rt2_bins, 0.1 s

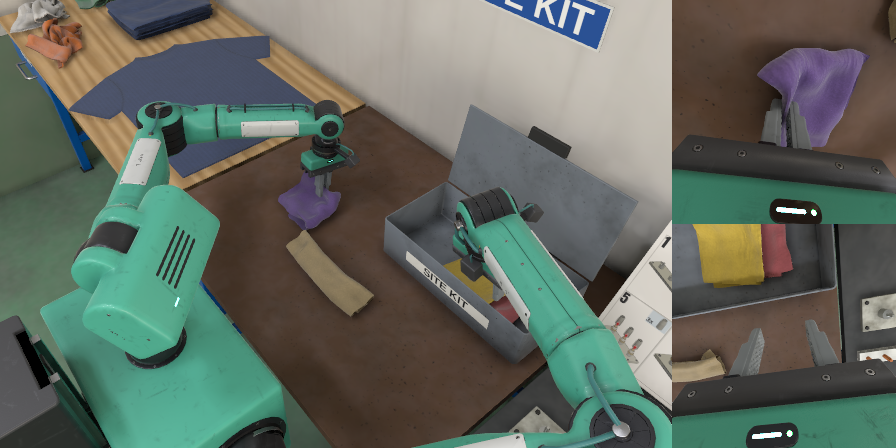R 586 -145 208, 23 0 -97, -2 -100 -1, 49. L 620 388 42, -12 0 -99, -99 8 12, 7. Base. Camera -7 -480 1012, 43 55 -71, 78 -63 -2

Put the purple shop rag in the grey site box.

0 128 128 128 128 128 128 141 127 128 131 128 127 128 239 128 128 128
